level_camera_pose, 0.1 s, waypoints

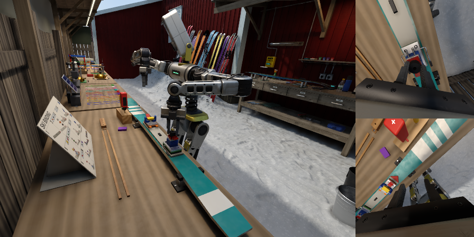R -222 222 1227, 0 100 0, 7 0 100, 49. L -3 353 743, 0 100 0, 99 0 -13, 29. Base. Camera 515, 2 36 93, 100 -6 0
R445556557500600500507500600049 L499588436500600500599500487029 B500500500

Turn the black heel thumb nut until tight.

R445555557499600500507500600049 L499588436500600500563501422000
